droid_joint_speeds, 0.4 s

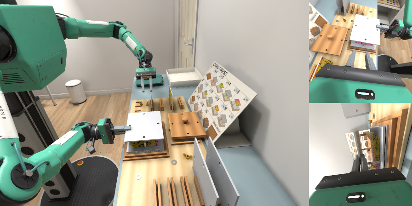R joints 37 44 -106 117 -62 -92 21, 454 -175 904, 100 1 -1, -1 0 -100, 4. L joints 79 44 -103 104 -66 33 -51, 546 49 983, 0 -75 -66, -100 -1 0, 30. Torso joints 739. Base. Camera 575 -731 1360, 0 86 -51, 100 -5 -7

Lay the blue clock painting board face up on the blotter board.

[-0.02, -0.02, 0.00, -0.05, -0.01, 0.01, 0.03, 1.00, -0.42, 0.48, 0.48, -0.21, 0.73, 0.43, -1.04, 0.73, -0.001, 0.000, 0.000, 0.000]
